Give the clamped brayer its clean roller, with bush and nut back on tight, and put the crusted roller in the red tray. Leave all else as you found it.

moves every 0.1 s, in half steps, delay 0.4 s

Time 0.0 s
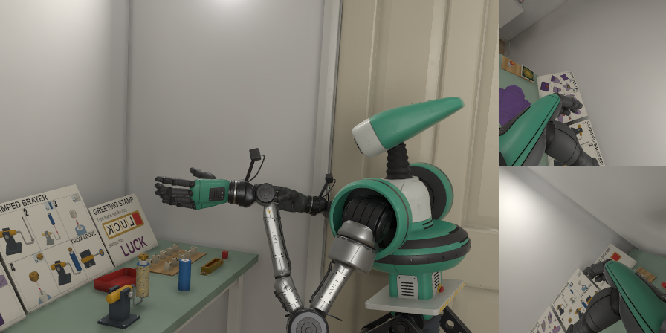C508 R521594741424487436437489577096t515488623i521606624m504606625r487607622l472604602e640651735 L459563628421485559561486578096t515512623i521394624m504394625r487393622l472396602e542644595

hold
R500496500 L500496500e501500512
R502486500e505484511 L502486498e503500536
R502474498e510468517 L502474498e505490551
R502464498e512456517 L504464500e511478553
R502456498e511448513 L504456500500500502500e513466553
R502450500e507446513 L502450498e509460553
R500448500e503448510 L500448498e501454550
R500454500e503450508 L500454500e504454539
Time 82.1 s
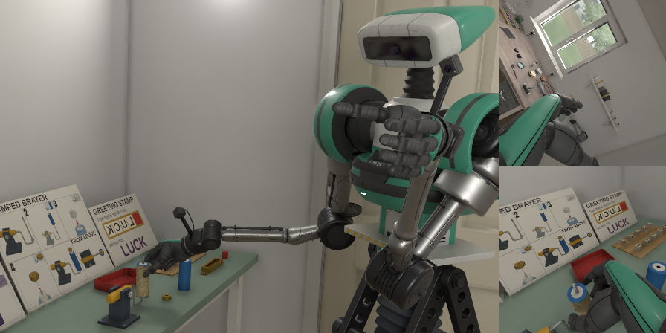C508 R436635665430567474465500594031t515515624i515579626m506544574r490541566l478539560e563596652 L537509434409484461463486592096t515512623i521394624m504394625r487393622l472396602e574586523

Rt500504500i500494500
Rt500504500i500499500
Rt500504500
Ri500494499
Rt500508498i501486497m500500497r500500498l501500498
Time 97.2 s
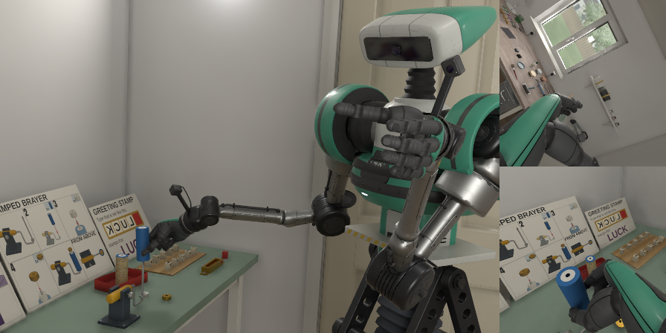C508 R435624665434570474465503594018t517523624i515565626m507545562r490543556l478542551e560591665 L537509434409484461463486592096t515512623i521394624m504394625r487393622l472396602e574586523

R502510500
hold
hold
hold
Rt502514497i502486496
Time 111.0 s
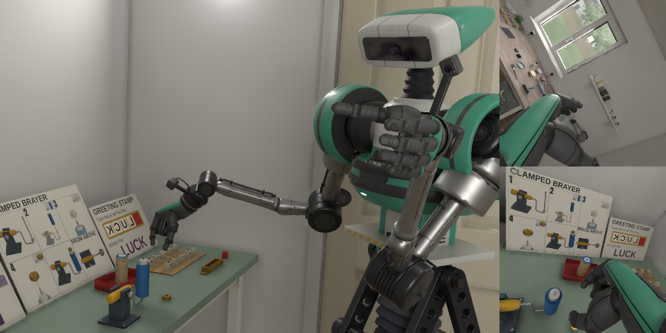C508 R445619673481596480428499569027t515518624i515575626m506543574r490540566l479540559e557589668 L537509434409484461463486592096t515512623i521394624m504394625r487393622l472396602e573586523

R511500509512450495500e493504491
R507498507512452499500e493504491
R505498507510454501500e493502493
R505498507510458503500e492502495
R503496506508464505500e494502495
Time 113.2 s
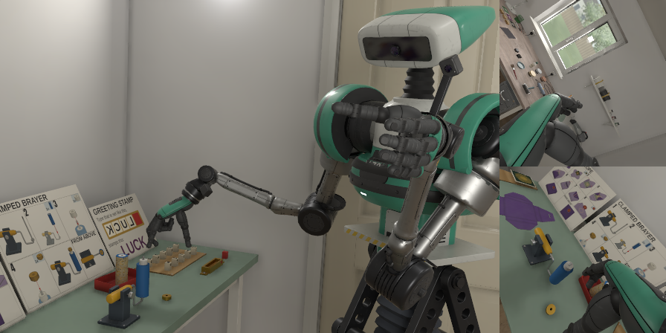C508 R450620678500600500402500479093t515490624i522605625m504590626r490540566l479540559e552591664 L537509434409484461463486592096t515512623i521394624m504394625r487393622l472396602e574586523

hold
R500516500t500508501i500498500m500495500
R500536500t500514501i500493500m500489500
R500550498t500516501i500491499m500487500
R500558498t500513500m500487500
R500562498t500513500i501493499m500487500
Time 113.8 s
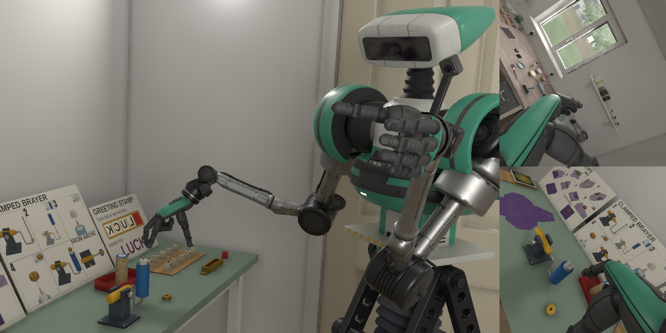C508 R450620678500600500402500479096t515488623i523602626m506606625r490540566l479540559e552591664 L537509434409484461463486592096t515512623i521394624m504394625r487393622l472396602e574586523

R500564498t500514500i501489500m500488500
R500562498t500507500i500487500m500488500
R500558498t500504500i500488500m500495500
R500548498t500502500i500495500m500495500
R500536498i500496500m500497500
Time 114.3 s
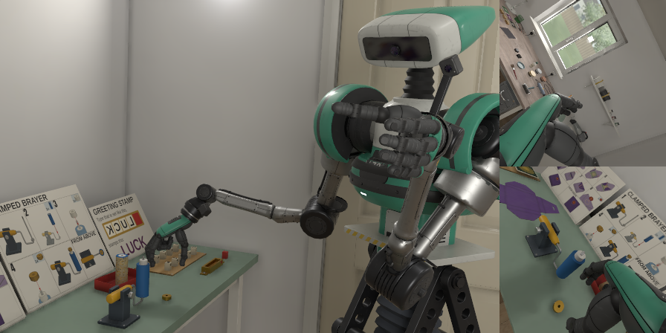C508 R450635678501600499402500479063t515510624i524589625m506586625r490540566l479540559e553592662 L537509434409484461463486592096t515512623i521394624m504394625r487393622l472396602e574586523

R500518500t500504500
R502506500t501521496i499489499m500490498r500500498l500500499
Rt500504500i500498500m500498500r499500500l500499500
Rt500496500i500502500m500501500r500500501
R500502500r500500501l500500501
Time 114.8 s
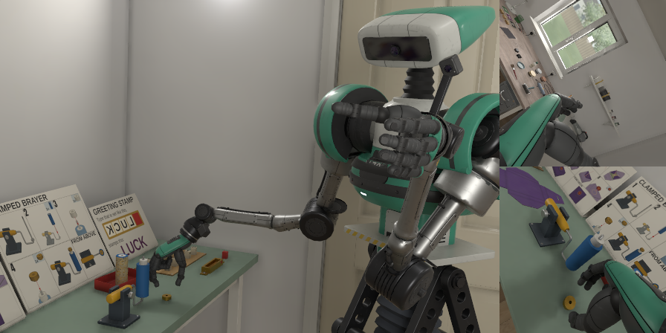C508 R450648677501600499402500479045t515517624i524576625m506576625r490540566l479540559e552593659 L537509434409484461463486592096t515512623i521394624m504394625r487393622l472396602e574586523

R500518500m500503501
R498534500
R498540500
R498536500502500500500
R500522500
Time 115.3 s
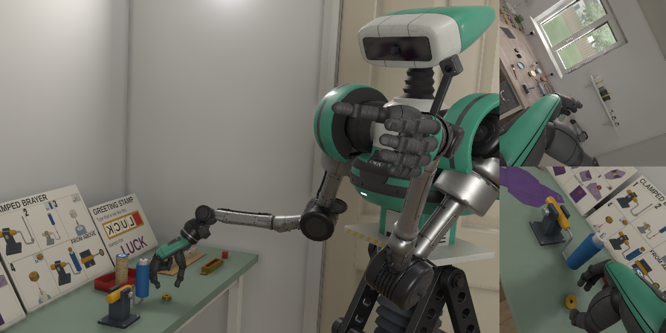C508 R450649678500600500402500479041t515519624i524575625m506575625r490540566l479539559e552593659 L537509434409484461463486592096t515512623i521394624m504394625r487393622l472396602e574586523

hold
hold
Rt500502500i500498500m500497499
Rt500505500i500496500m500495499
Ri500496500m500495500
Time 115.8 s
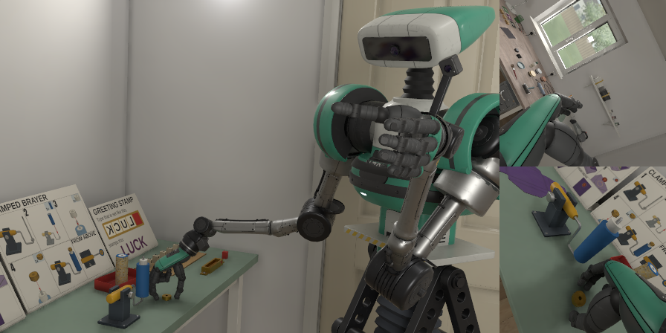C508 R450657678500600500402500479043t515518624i524575625m506576625r490540566l479539560e550593658 L537509434409484461463486592096t515512623i521394624m504394625r487393622l472396602e574586523

Rt500504500i500496500m500496500
Rt500503500i500496500m500496500
Rt500503500i500496500m500496500
Ri500496500m500496500
Rt499503500i500496500m500496500
Rt499503500i500496500m500496500
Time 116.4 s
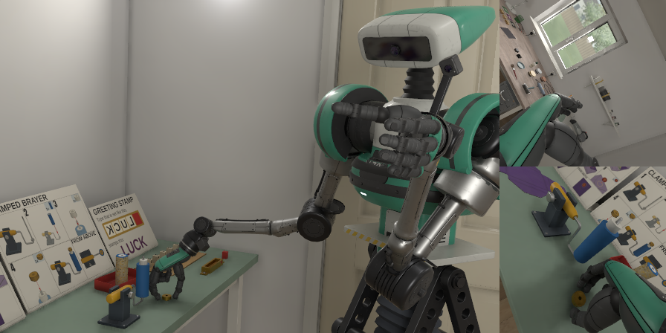C508 R450657678500600500402500479033t515523624i524571625m506570625r490540566l479539560e550593658 L537509434409484461463486592096t515512623i521394624m504394625r487393622l472396602e574586523

Rt500503500i500496500m500496500
Rt500504500i500496500m500496500
Rt500499500i500495500m500496500
Rt500502500i500499500m500499500
Rt501508498i499498499m500498499r500500498l500500499
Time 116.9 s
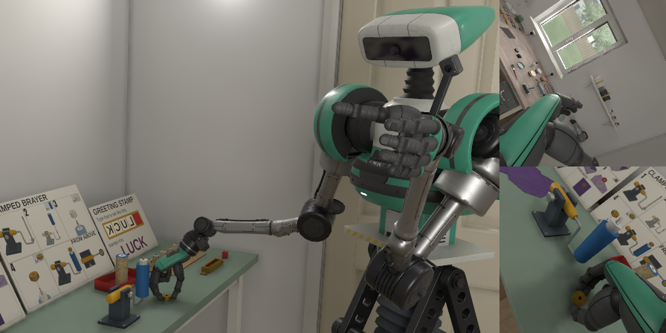C508 R450657678500600500402500479023t515527624i524565625m506564625r490540566l479539560e550593658 L537509434409484461463486592096t515512623i521394624m504394625r487393622l472396602e574586523

Rt502515496i499496498m500497498r500500497l500500497
Rt502515496i499494498m500495498l501500497
R500496500i499492498m500493498r500500497e501504492
R502474500t501512497r500500497l501501498
R500448498l500500498
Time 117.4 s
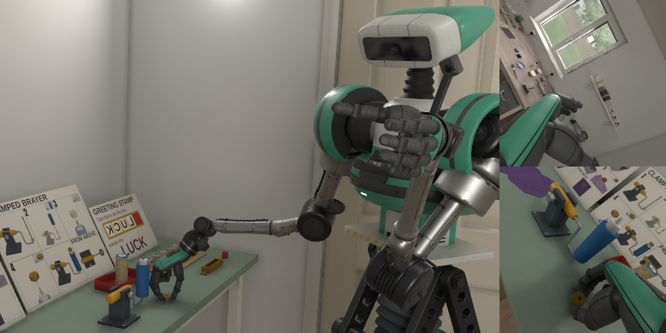C508 R450657678500600500402500479019t515528624i524563625m506562625r490540565l479539559e550593658 L537509434409484461463486592096t515512623i521394624m504394625r487393622l472396602e574586523

R500424500m500494497r500500497l500500498
R500410502500498500500t501513496r500500497l500500498
R500398502
R500394500498498500500r500501498l500501498
R498392498498494500500
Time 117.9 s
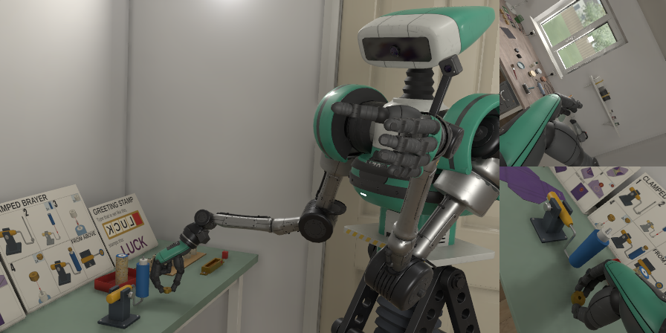C508 R450650677500600500402500479018t515529624i524562625m506561625r490540561l479540555e552594658 L537509434409484461463486592096t515512623i521394624m504394625r487393622l472396602e573586523

R493396493500486500500
R474422478500460500500t500513497r499501499l500501499
R453454462500430500500e419458533
R442480452500414500500e399448525
R442496452500414500500m500495498r500501499e396442515
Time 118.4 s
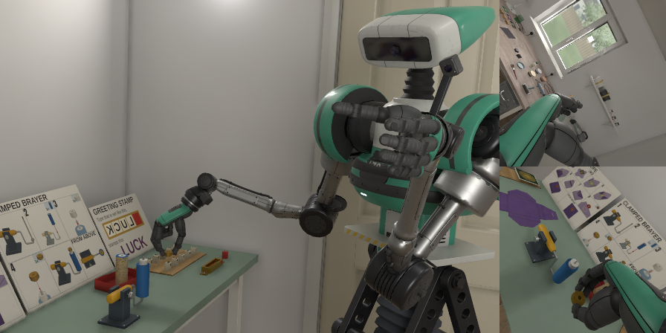C508 R450625677499600500403500476018t515529624i524562625m506561625r491540558l479541552e553591663 L537509434409484461463486592096t515512623i521394624m504394625r487393622l472396602e573586523

R455512464500434500500
R472522477500452502500
R487524487500448502500
R496520496500438502500
R498518500500432502500
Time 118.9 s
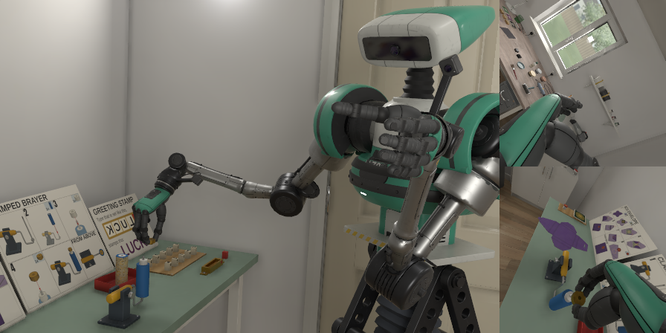C508 R437614667501600501439501421018t515529624i524562625m506561625r490542557l478542552e532580671 L537509434409484461463486592096t515512623i521394624m504394625r487393622l472396602e574586523

R500516500500436502500
R500508500500460502500
hold
hold
hold
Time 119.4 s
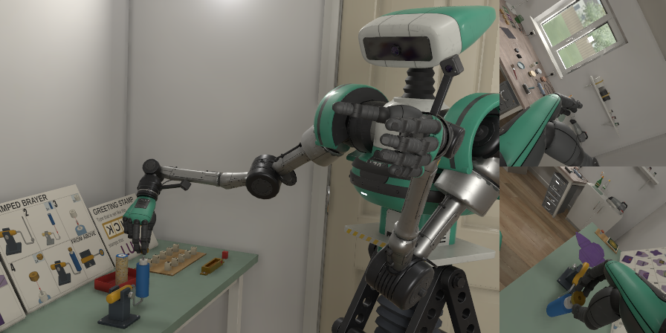C508 R435620665500600500489500401018t515529624i524562625m506561625r490542556l478542551e515568668 L537509434409484461463486592096t515512623i521394624m504394625r487393622l472396602e574586523

hold
Rt502514496r500501499l500500499
R498500498
hold
hold
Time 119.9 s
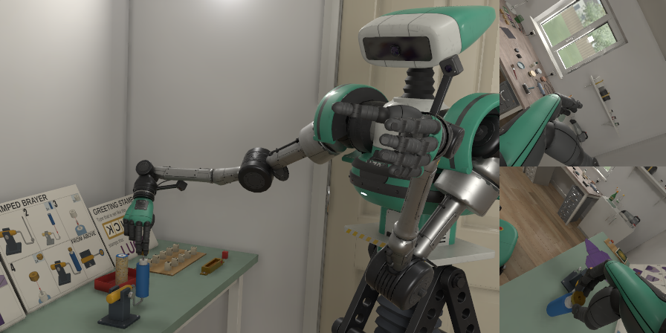C508 R435621665500600500500500400018t515529624i524562625m506561625r490542556l478542551e509563665 L537509434409484461463486592096t515512623i521394624m504394625r487393622l472396602e574586523

hold
R500504500500498500500
R498508502
R498510500
R500510500
R500508500
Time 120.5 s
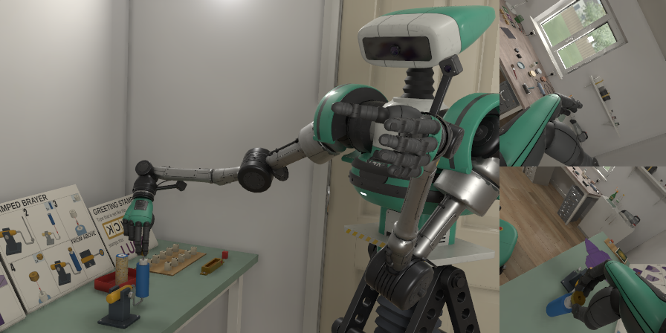C508 R435621665500600500500500400018t515529624i524562625m506561625r490543555l478542551e509563665 L537509434409484461463486592096t515512623i521394624m504394625r487393622l472396602e574586523

hold
hold
hold
R500504500500536498500t501515496m499494498
R500502500500570498500t501516495i499491497
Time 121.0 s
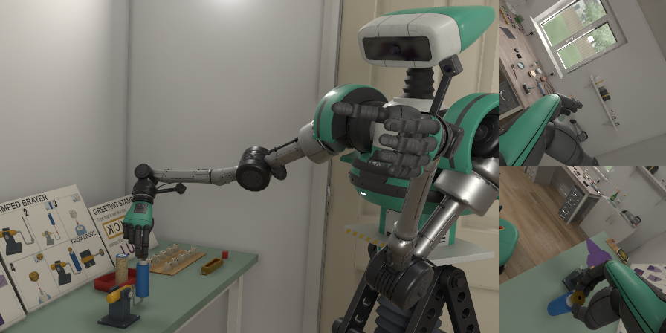C508 R435623665500600500501500400018t515529624i524562625m506561625r490543555l478542551e508562664 L537509434409484461463486592096t515512623i521394624m504394625r487393622l472396602e574586523

R504500500498586500500
R504500500498598500500t503516495e599576511
R504500500498606498500
R504498500498608500500
R504498498498608500500e567552466
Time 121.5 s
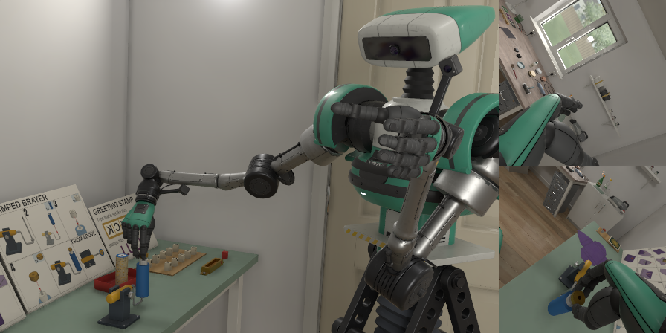C508 R435624665500600501476501403017t515529624i524562625m506560625r490543555l478542551e516569668 L537509434409484461463486592096t515512623i521394624m504394625r487393622l472396602e574586523

R504498498498608500500
R502496498498608498500
R502496496500606498500
R500496496500606498500
R500496496500608498500
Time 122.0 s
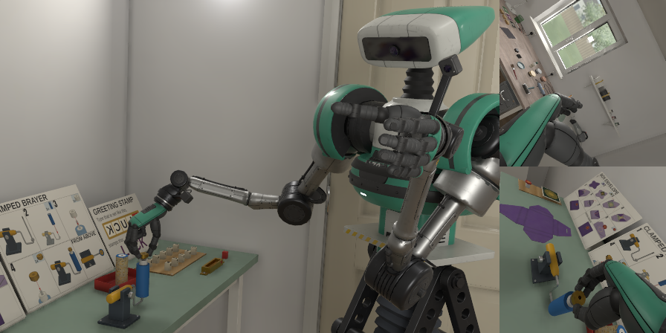C508 R435624665501600500407501463017t513530624i524562625m506561625r490543555l478542551e538586666 L537509434409484461463486592096t515512623i521394624m504394625r487393622l472396602e573586523

R500496496500608498500
R498496496502608498500
R496494496502606498500
R496494498500606498500
R496494498500608498500t505516496m500493497
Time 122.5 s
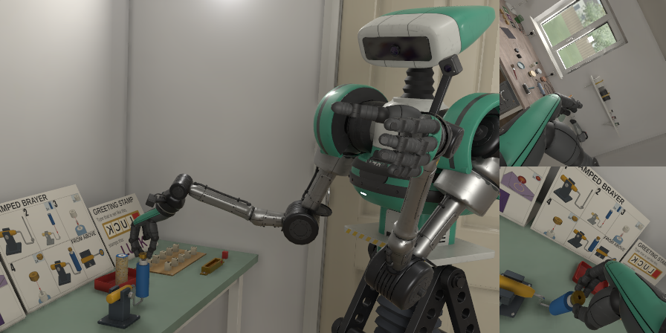C508 R435624665500600499419501559017t514530624i524562625m506561625r490543555l478542551e538594646 L537509434409484461463486592096t515512623i521394624m504394625r487393622l472396602e574586523

R496494498500608498500
R496494500500602498500
R494494499500592498500
R494494501500584500500
R496494502500556500500
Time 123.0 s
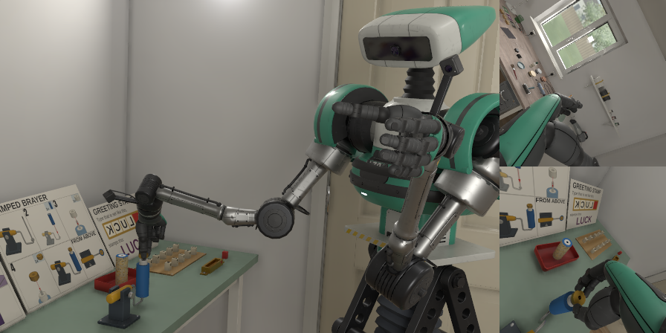C508 R436624665500600499506501600017t514530624i524562625m506561625r490543555l478542551e519585629 L537509434409484461463486592096t515512623i521394624m504394625r487393622l472396602e574586523

R496494502500524500500
Rt506515495i498490496
hold
Rt505513496i498490497m500493497
R496494504500498502500t501506499i499495499m500497499
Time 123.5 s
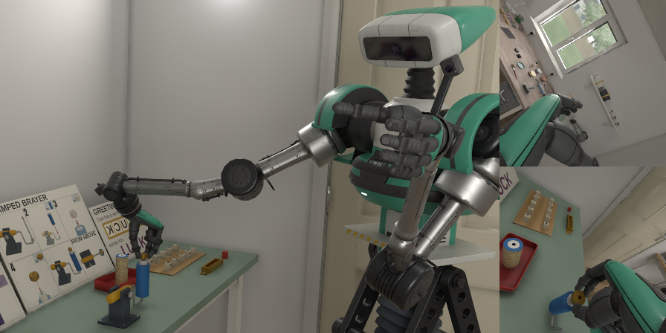C508 R436624665500600500573500569017t514530624i524563625m506561625r490543555l478542551e499563630 L537509434409484461463486592096t515512623i521394624m504394625r487393622l472396602e574586523

R496496504500494502500t499500500i500500501m500501500
R496496502500484502500t499499500i500501500m500501500
R498498502500470500500t500498500i500501500m500501500
R500500500500444500500t500498499i500502499m500501499
R500500500502416502500t500496500i500503500m500503500
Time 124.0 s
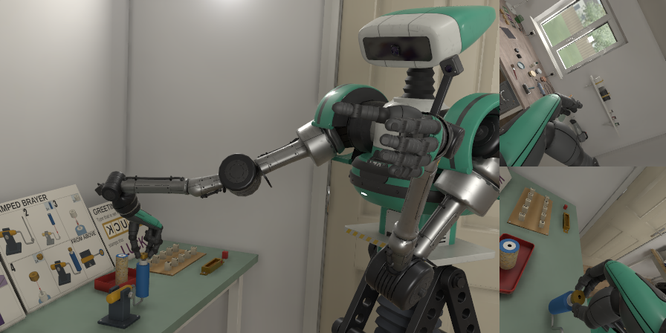C508 R436624665501600500576500566017t515530624i524564626m506561625r490543555l478542551e498562631 L537509434409484461463486592096t515512623i521394624m504394625r487393622l472396602e574586523

R502502500502400502500t500495500i500505500m500507499r500499504l500499504
R502502498502398502500m501507499l500499503e592580523
R502502500502398502500m501504500r500498507l501498506
R502502502500398502500t501499500r500499503l501499503
R502502502500398502500m500499500
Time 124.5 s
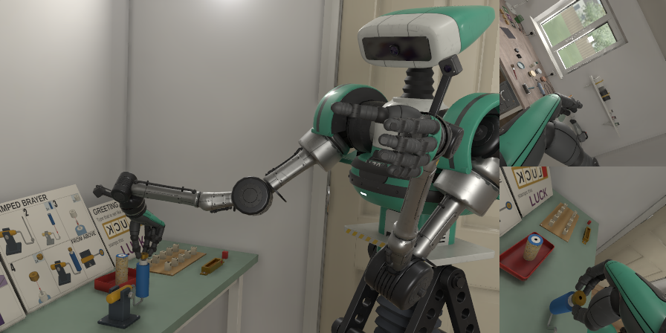C508 R435623665500600500542500591024t514527624i524566625m505566626r490543555l478542551e509576627 L537509434409484461463486592096t515512623i521394624m504394625r487393622l472396602e574586523

R502502502502398502500i499500500m500499500r500500502l500500502
R502502502500398504500r500500503
R502500504500398504500r500500502e544500584
R499498506500398502500r500500502l500500502
R500500504498398502500r500500502
